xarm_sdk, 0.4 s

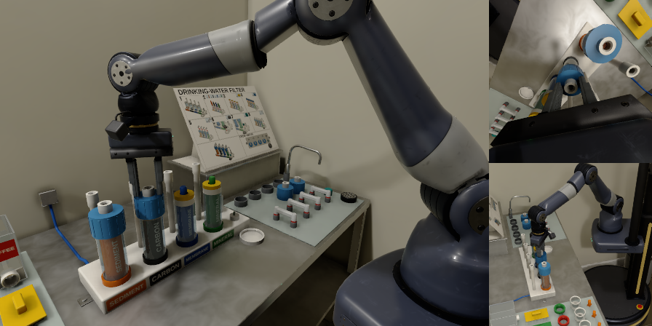R 450 410 199, -1 0 -100, 31 95 0, 34. Base. Camera -82 498 418, 82 -49 -31, -51 -86 1
arm.set_servo_cartesian([450.2, 410.3, 198.8, -179.8, -0.3, 161.8])
arm.set_gripper_position(265)
base.move(0.0, 0.0, 0.0)

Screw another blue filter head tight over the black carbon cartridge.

arm.set_servo_cartesian([450.5, 410.4, 198.1, -180.1, -0.1, 145.4])
arm.set_gripper_position(2)
base.move(0.1, 0.0, 0.0)
